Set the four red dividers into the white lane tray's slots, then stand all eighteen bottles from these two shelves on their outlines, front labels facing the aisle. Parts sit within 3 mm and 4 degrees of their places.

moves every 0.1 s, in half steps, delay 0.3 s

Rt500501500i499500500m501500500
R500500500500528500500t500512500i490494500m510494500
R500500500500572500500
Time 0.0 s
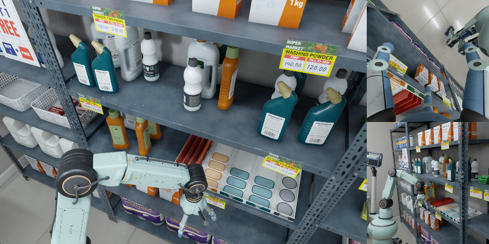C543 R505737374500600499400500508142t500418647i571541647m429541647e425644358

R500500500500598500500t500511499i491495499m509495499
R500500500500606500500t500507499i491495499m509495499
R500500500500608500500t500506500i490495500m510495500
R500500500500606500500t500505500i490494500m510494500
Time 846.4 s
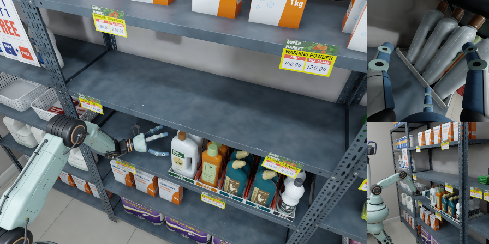C543 R473733474596500527527501404142t500418647i571541647m429541646e395660413

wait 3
R505486511501504494500
R508470521501506488500
R509456531504508484500
R512446538504510480500
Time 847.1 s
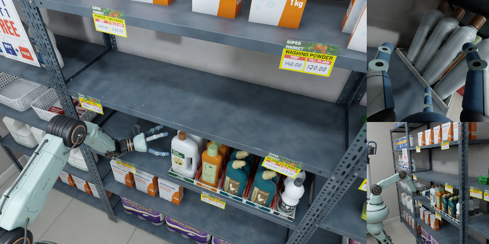C543 R473732474596499527527501404142t500418647i571541647m429541646e395660414

R514444540504510478500
R512448538504508480500
R511458529502506484500
R508472519501504488500
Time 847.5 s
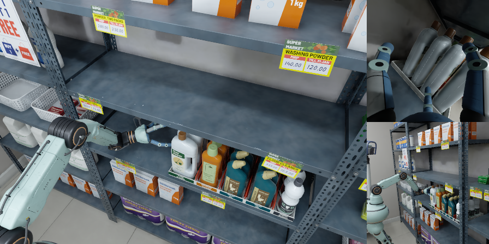C543 R476721481597486520520501402142t500418647i571541647m429541646e395664415

R503484510
R500496504500500498500
R500498500
hold
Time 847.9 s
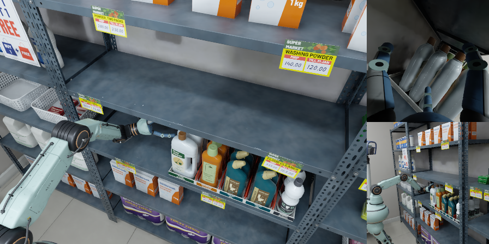C543 R478713487596476515516500401142t500418647i571541647m429541646e395670417

hold
hold
hold
R495512506494502501500
R491524511487504505500
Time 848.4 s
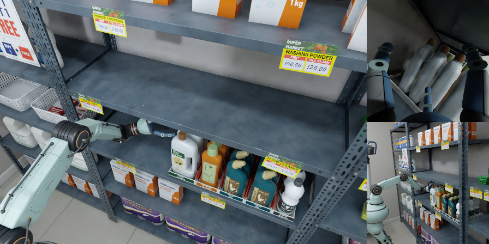C543 R478713487596475515516500401142t500418647i571541647m429541646e395670417

R486536519481504506500
R483544522475506507500
R481552524471506509500
R481554526469504511500
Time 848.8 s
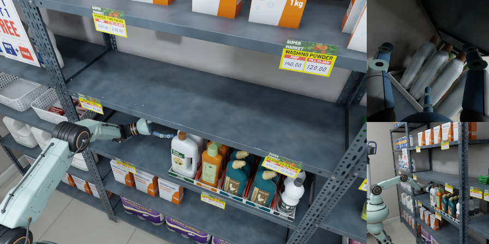C543 R476716489596478515514494401142t500418647i571541647m429541646e394672418

R481554526469504511500
R479552526469504509500
R481550524471502509500
R484546520475502509500
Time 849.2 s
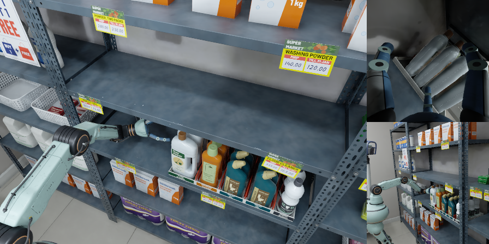C543 R473728494598488514511473404142t500418647i571541647m429541646e391680421

R488536517481500506500
R491522511487500505500
R495510506494500503500
hold
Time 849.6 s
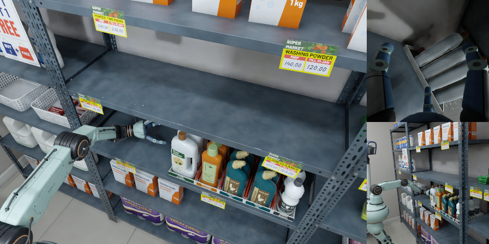C543 R469738499599497513511454412142t500418647i571541647m429541646e388689422

hold
hold
B502498500
B508491500
B516483499
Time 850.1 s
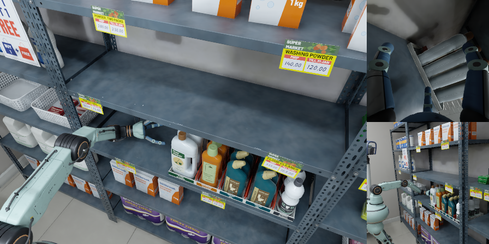C543 R468741500599499514512451414142t500418647i571541647m429541646e387692423

B522476499
B524473499
B523475500
B518480500
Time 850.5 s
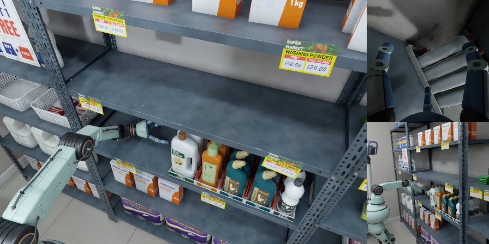C543 R474740502599499514511451414142t500418647i571541647m429541646e392692424

B510489500
hold
hold
hold
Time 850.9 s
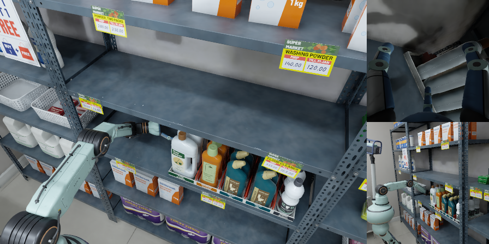C543 R488741507599500513512451414142t500418647i571541647m429541646e406692429

hold
hold
hold
hold
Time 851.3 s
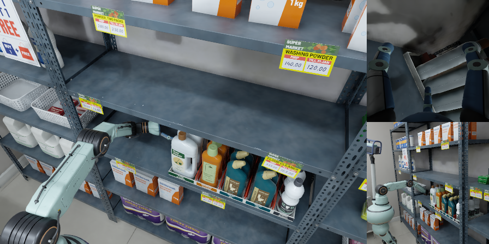C543 R487740506599499513511451414142t500418647i571541647m429541646e407692429

R502498504
R507498509
R517500508
R526502505
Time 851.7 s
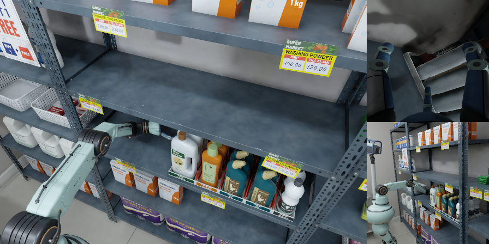C543 R488740507599499513511451414142t500418647i571541647m429541646e407692429

R530502501
R530504499
R526500497
R521500494
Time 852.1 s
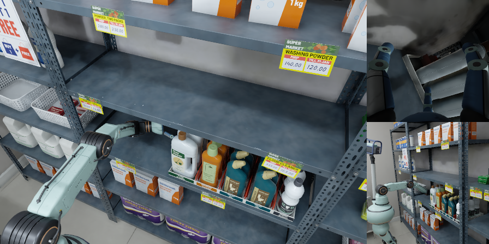C543 R492740508599499513511451414142t500418647i571541647m429541646e409695429

R517500494
R513500495
R508500499
R506500501
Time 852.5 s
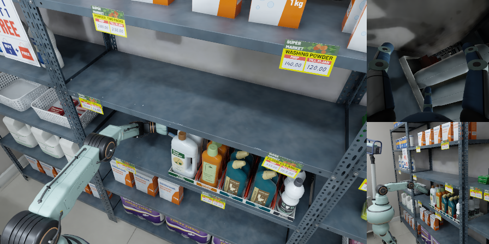C543 R497741507599499513511451414142t500418647i571541647m429541646e412697428

R504500502
R504500504
R503502506m501499501
R501502506
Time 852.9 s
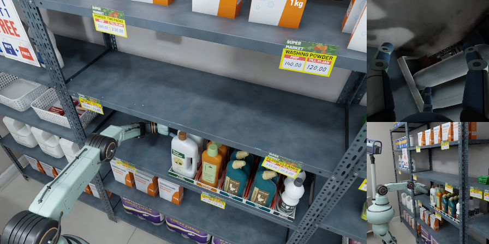C543 R499741507599499513511451414142t500418647i571541647m428541646e413698428

R501500506m502497502
R501500506m503496502
hold
Rm505494503
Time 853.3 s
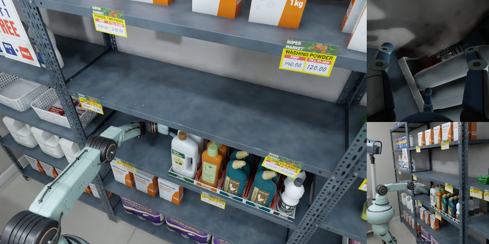C543 R499741508599500513511451414142t500418647i571541647m427544645e412700427

hold
Rm505493503
R496500502m506492504
R488500499
R482500498m506493503
R474500499m504497501
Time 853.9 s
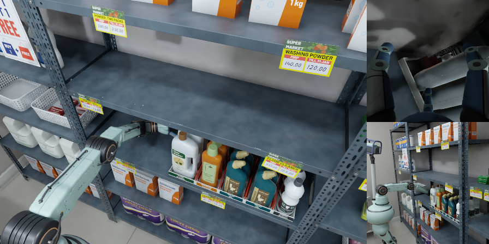C543 R499741508599500513511451414142t500418647i571541647m427544645e412701427

R466500498m499503499
R460498496m496505498
R466496496
R474498497
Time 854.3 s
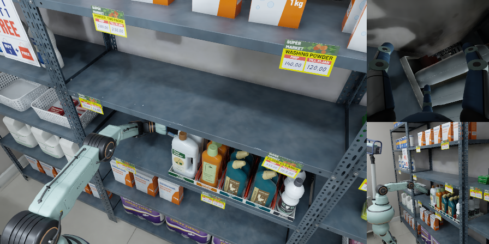C543 R495741508599499513511451414142t500418647i571541647m433536649e411697428

R488500497
R500502496
R504502496
R502500498
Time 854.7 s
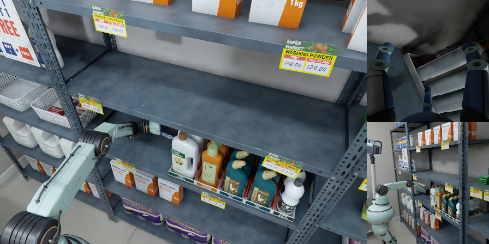C543 R488740507599499514512451414142t500418647i571541647m429541647e407692429

hold
hold
hold
R497500490504504500500t500512500i489494500m510494500
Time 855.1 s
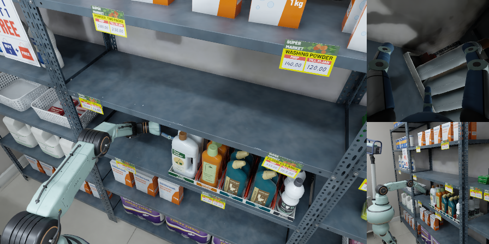C543 R488741507599499513511451414142t500418647i571541647m429541647e407692429

R492500479510508501500
R491498475510510501500t500511499i491495499m509495499
R493498475510510501500t500507499i492495499m508496499
R493500475512510501500t500506500i491494500m509495500
R493500473512512499500t500505500i490494500m510494500
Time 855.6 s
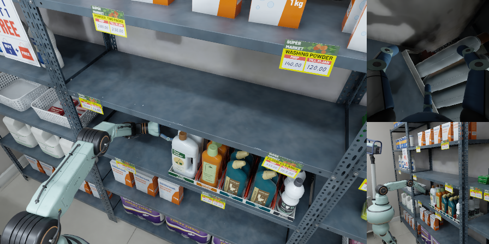C543 R487741504600499510508455411126t500429647i561536647m438535647e407691429

R491500473512512499500t500506500i490494500m510494500
R491500475512510501500t500507500i490494500m510494500
R493498475512510501500t500508500i490494500m510494500
R493500475510510499500t500508500i490495500m510494500
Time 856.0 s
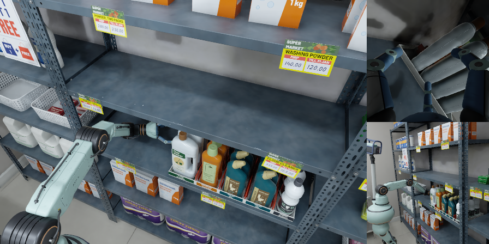C543 R485740497600499502501463407106t500436647i551529647m449530647e406689429

R491500475510512499500t500508500i496498500m504498500
R491500475512510499500t500508500i496498500m504498500
R493500473512510499500t500508500
R493500473510512499500t500502500i495497499m505497499
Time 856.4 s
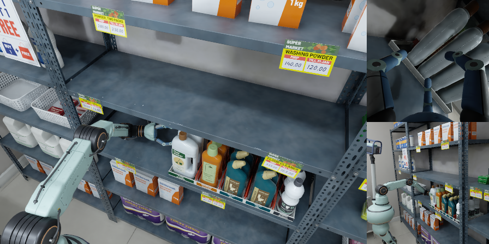C543 R483741492600500494495471404082t500446647i540523647m460523647e405687429

R491500475510512497500t500513498i481489495m519489495
R491500475512510497500t500504499i495497499m505497499
R493498475512510499500t500515498i488493497m512493497
R493498475510510499500t500497501i510506502m490506502
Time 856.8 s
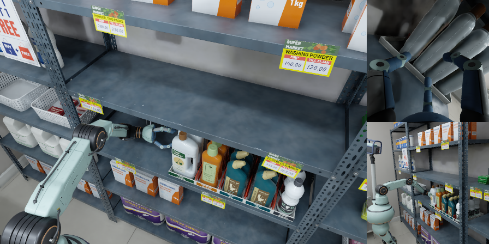C543 R481740486599500486487480403071t500453647i536521646m464521646e404685429

R493500473510512497500
R493500473510512497500t500493501
R493500475510510497500
R495500475510510497500
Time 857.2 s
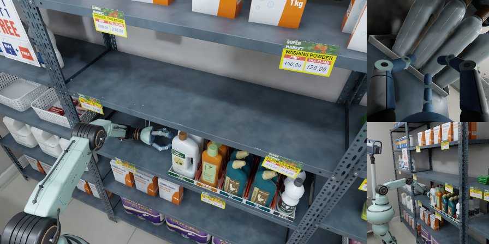C543 R480740480598500479479489403055t500462646i529517645m471517645e404683429

R501500476510508497500
R507500475508508497500
R512500479504506498500
R516500484502502500500
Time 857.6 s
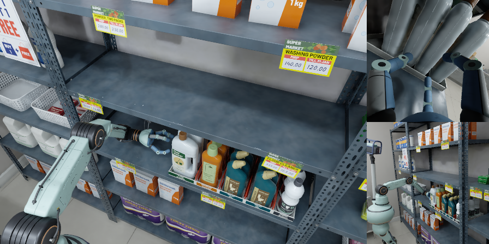C543 R478740474596500472472497404069t500457646i537521646m463521646e404682429

R518500486502502500500
R519500488
R519502488
R519502488
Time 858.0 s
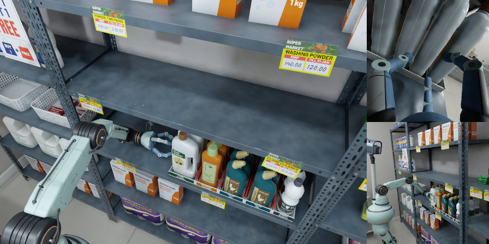C543 R481740470595500469469501405069t500457646i537521646m463521646e406681429

R519502490
R519500490
hold
R504500498
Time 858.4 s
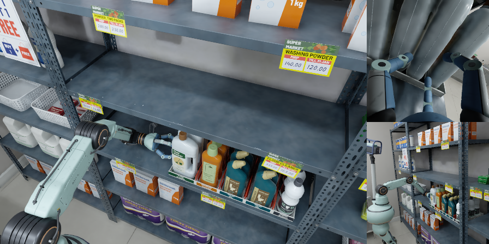C543 R485741467595500468468501405069t500457646i537521646m463521646e409680428

hold
hold
R504500498
R511500495
R515500494
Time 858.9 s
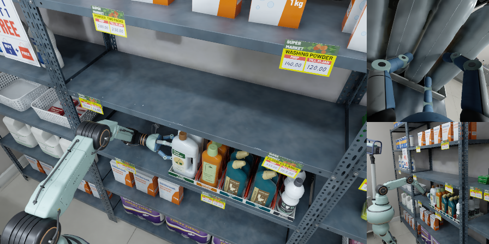C543 R488741466595500468468501405069t500457646i537521646m463521646e410680427

R513500495
R508500497
R506500499
R506500499
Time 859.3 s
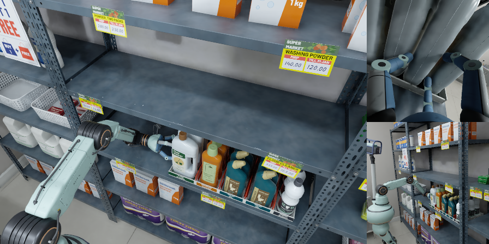C543 R490741465595500468468501405069t500457646i537521646m463521646e411679427

R504500498i501500501
Rt500498501
hold
Ri496497500m504498500
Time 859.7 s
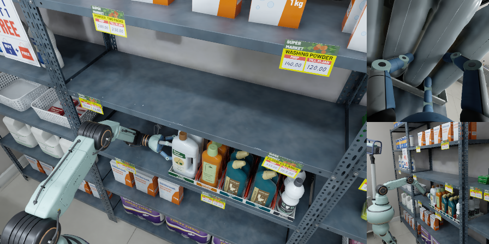C543 R491741465595500469469501405068t500458646i537521646m463521646e412679427

Rt500499500
Ri495497500m504498500
Rt500501500i499499500m500499500
Rt500506499i492495498m506496499
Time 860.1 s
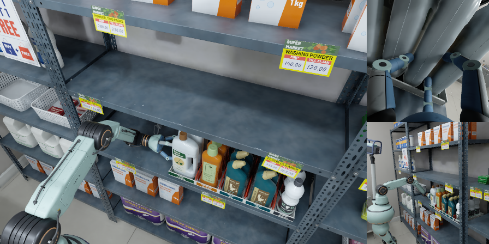C543 R491741465595500469469501405067t500458647i536521647m465521646e412679427

Rt500507499m507496499
R500502498500500500500
R498500496500498500500t500507499m505495499
R495500493500496500500t500508499i497495499
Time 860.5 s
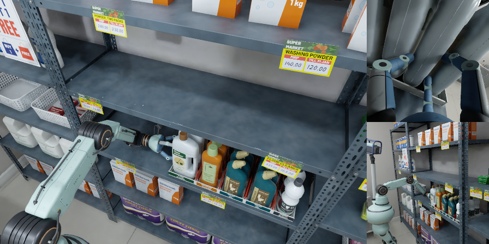C543 R491741464595500469469501405062t500459646i533520647m468519646e412679427

R493500493500496500500i499496500m502496499
R493500493500496500500t500508499i498496500m502496499
Ri495497499m504498499
R498500498t500498501i503503501m496503501
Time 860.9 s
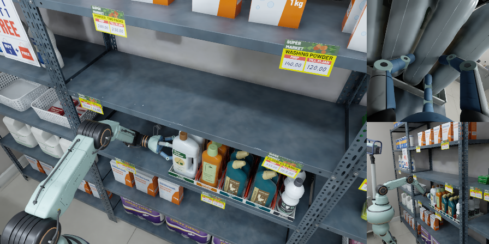C543 R490741464596500471471501404052t500462646i528517645m472516646e412678426

R498500498500500500500t500496501
hold
Ri504503501
hold
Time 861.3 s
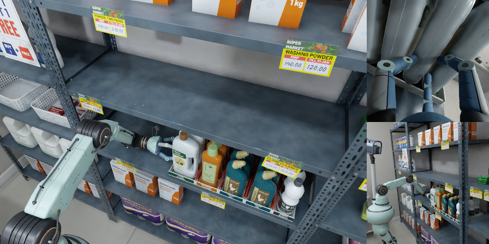C543 R489741463596500472472501404048t500466646i527515646m473515645e411676426

Rt500493500i510507501m493504501
Ri511507500
Rt500495500i511508500
Ri509507500m498502500
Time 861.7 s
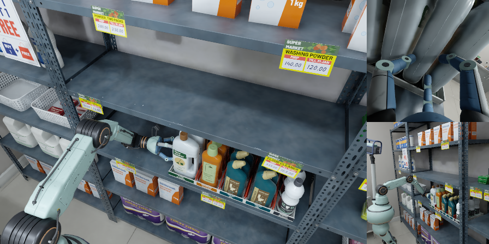C543 R489741463596500472472501404055t500463647i530517646m469517646e411676426

hold
hold
R498500500i502504500
R494500501i500503501
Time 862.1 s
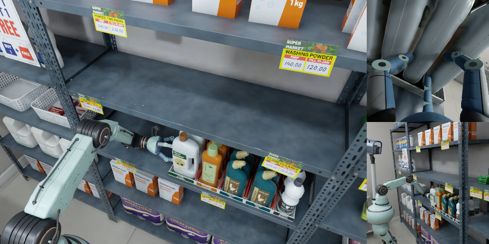C543 R489741463596500472472501404071t500457647i540522646m463521647e411676426

R490500503
R488500503i499502501
R488500503i498501500
R490500503i497498500
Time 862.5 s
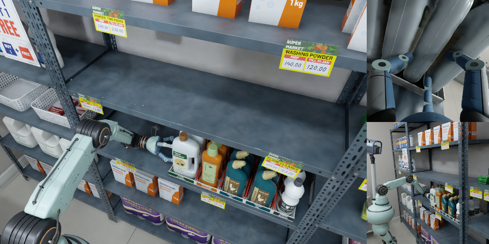C543 R488741463596500472472501404072t500457647i541524647m463522647e411676426

Ri497497500
Ri498497500
R500500500
hold
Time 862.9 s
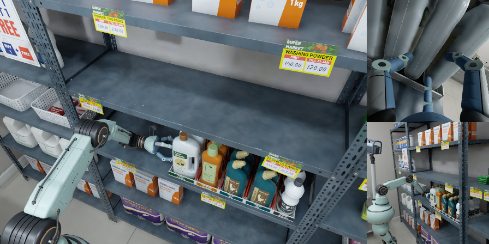C543 R486741464596500472472501404072t500457647i539524647m463522647e409676427

hold
R480492496500492500500t500491500i506503500m493504500
R463484492498486500500t500480500i517509500m482510500
R463484488492484501500t500475500i522512500m477513500
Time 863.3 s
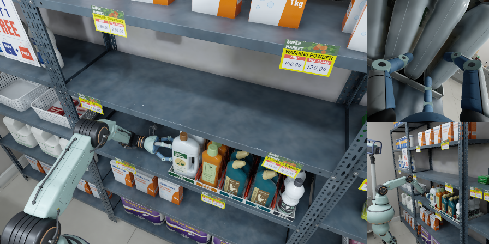C543 R486741464596500472472501404070t500457647i538522647m463522647e409676427

R473490485483484504500t500481500i517510499
R484492484473484505500
R490494483469484505500
R492496483468486502500
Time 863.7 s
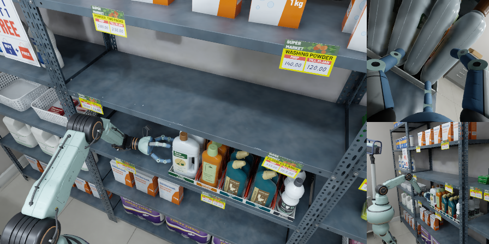C543 R480739462598500481481498402103t500440647i552530648m449530648e406668426

R494496483466486500500
R498496484466486500500
R500496484466486500500
R500496484468486500500
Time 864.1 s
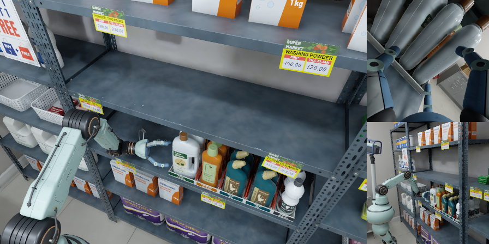C543 R476737459600500494495473404123t500430647i560535646m439535647e405661424

R500498482466488498500
R500498482466488498500
R500496484466486496500
R500496484468486497500
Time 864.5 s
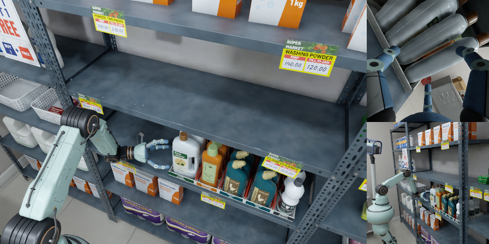C543 R476736455600500506505449414124t500430647i560535646m439535647e406657422

R500498484468486495500
R502496484467486492500
R502498484467486492500
R502498484467486492500
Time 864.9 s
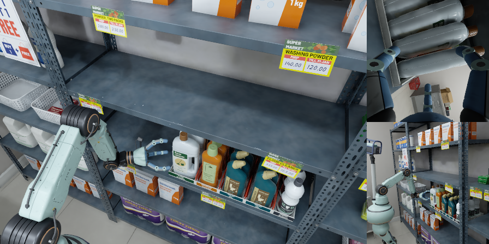C543 R476736452599500515511431429124t500430647i560535646m439535647e407653420

R502496484467486492500
R502496484469486491500
R502498484469486489500
R502498484467486488500
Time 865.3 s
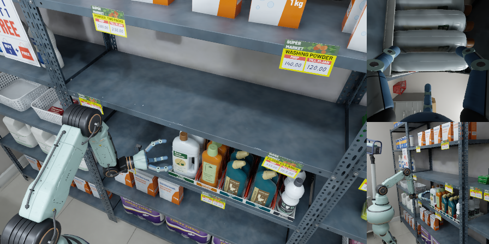C543 R476736449597500526513414450124t500430647i560535646m439535647e410651417

R502498484469486489500
R502498484469486487500
R502496484469486485500
R506498487469486485500
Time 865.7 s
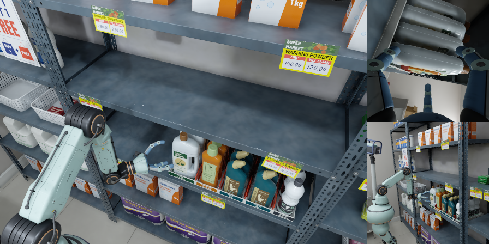C543 R476735445593500538509403478124t500430647i560535646m439535647e414649415

R506498487471488485500
R506498487472488483500
R507498487472486483500
R509500487472486483500
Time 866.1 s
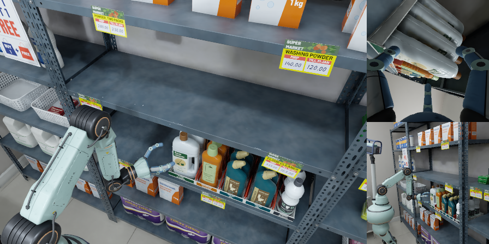C543 R477734442588500547499400501124t500430647i560535646m439535647e419648412

R509500489472486481500
R509500489472486479500
R509500487472486479500
R511500487474486479500
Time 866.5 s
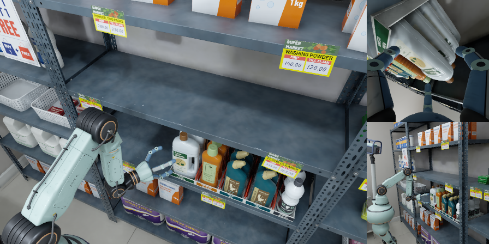C543 R478734440583499556484404522124t500430647i560535646m439535647e425648409

R511498487474486479500
R509498489474486477500
R509498489476486477500
R509500487476486477500
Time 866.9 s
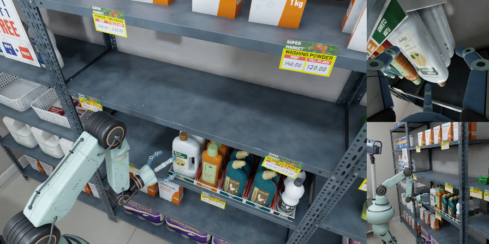C543 R480734437576499565466414539124t500430647i560535646m439535647e433649404

R510498485477486475500
R508498485477486475500
R506496487477486473500
R504496484479486474500
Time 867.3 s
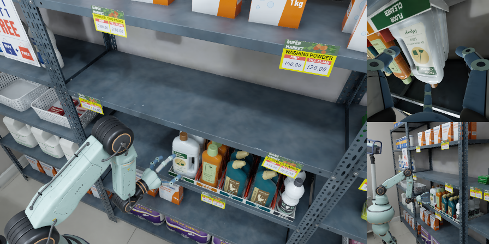C543 R481734435570499572449428548124t500430647i560535646m439535647e440648397

R504496484479488474500
R502494482479488472500
R500492482481486472500
R496490479481486472500
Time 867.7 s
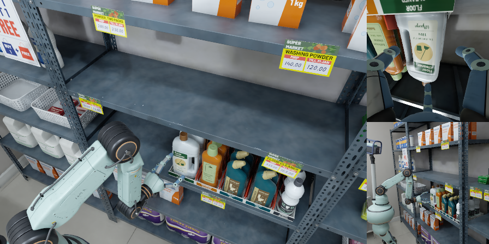C543 R482733432561499579430452553124t500430647i560535646m439535647e447648390

R492488477481488472500
R491486475483488474500
R488486477485490474500
R490488481488492479500
